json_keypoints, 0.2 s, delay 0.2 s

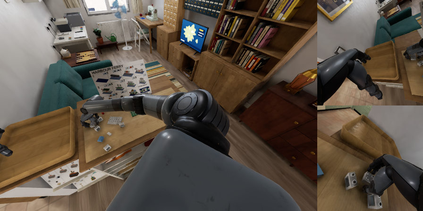R 697 -129 30, 0 1 -100, 68 73 1, 46, tips 16 15 124, 26 78 125, 6 78 124, -13 40 67. L 597 107 362, 0 0 -100, -100 0 0, 96, tips 17 13 122, 29 -106 123, 6 -107 125, -18 -107 121. Base. Head -58 51. Camera 91 -65 707, 34 -53 -78, -85 -53 0
{"right": {"points": [696.9, -129.4, 149.7, 674.9, -152.8, 29.4, 719.9, -104.3, 30.0], "thumb": [16.4, 15.3, 123.6], "index": [26.4, 77.9, 124.7], "middle": [5.6, 78.0, 124.3], "ring": [-13.1, 40.2, 66.6]}, "left": {"points": [596.7, 107.3, 481.9, 538.6, 107.3, 362.0, 654.6, 107.4, 361.9], "thumb": [16.9, 12.6, 122.0], "index": [29.1, -106.0, 123.5], "middle": [5.6, -106.9, 124.6], "ring": [-18.0, -107.0, 121.0]}, "base": [0.0, 0.0, 0.000], "head": [-1.007, 0.888]}

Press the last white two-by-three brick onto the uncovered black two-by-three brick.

{"right": {"points": [696.7, -129.4, 149.8, 680.0, -147.4, 29.5, 714.8, -109.7, 30.0], "thumb": [16.8, 22.1, 123.6], "index": [26.0, 69.3, 124.7], "middle": [5.6, 69.3, 124.3], "ring": [-13.3, 40.2, 66.7]}, "left": {"points": [596.6, 107.2, 482.0, 538.5, 107.1, 362.0, 654.5, 107.2, 361.9]}}
